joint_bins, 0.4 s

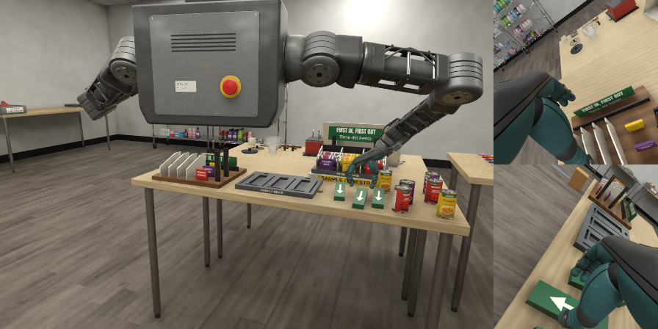R joints 42 83 -71 96 -56 53 91, 409 -414 81, 1 1 -100, 20 98 1, 54, tips 15 12 124, 21 81 125, 4 81 125, -12 82 122. L joints 47 53 -31 113 50 -90 36, 565 296 335, 0 0 -100, -100 0 0, 96, tips 15 12 123, 21 -106 124, 4 -106 125, -13 -107 122. Torso joints 396. Base. Camera -795 -259 431, 95 22 -24, 22 -97 0

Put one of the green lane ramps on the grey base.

128 128 128 128 128 128 128 143 128 128 128 128 128 128 128 128 128 128 128 128 128 128 128 128 128 128 128 255 128 128 128 128 128 128 128 128 128 128 128 128 128 157 123 130
